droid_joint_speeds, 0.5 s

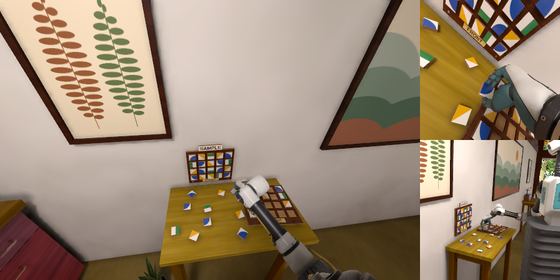R joints 1 31 102 20 -67 20, 456 -406 66, 0 0 -100, 98 -21 0, 33, tips 15 23 124, 23 71 125, 7 71 125, -10 43 56, -22 42 51. Torso joints 454. Base. Camera 72 -44 730, 77 -37 -51, -43 -90 0

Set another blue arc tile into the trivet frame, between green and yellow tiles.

[-0.09, 0.33, -0.33, 0.14, 0.33, 0.30, 0.81, 0.000, 0.000, 0.000, 0.000, 0.000, 0.000, 0.000, 0.000, 0.000, 0.000, 0.000, 0.000, 0.000, 0.000, 0.000, 0.000, 0.000, 0.000, 0.000]
